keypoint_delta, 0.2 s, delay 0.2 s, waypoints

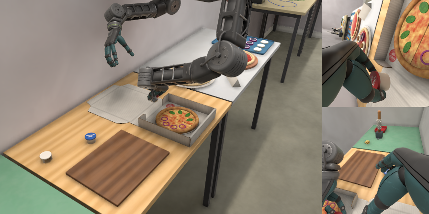R -161 535 1191, 48 82 -32, -53 -2 -85, 96, tips 15 -12 123, 21 106 124, 4 106 125, -13 107 122. L -26 714 1161, -33 83 45, -80 1 -60, 23, tips 15 -18 125, 15 -67 126, 7 -45 64, -10 -42 58. Base. Camera 811, 0 55 83, 100 0 0

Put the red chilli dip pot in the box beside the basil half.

R500500500 L524500516532500528513500501t501490498i502509498m500500500r500501501 B500500500
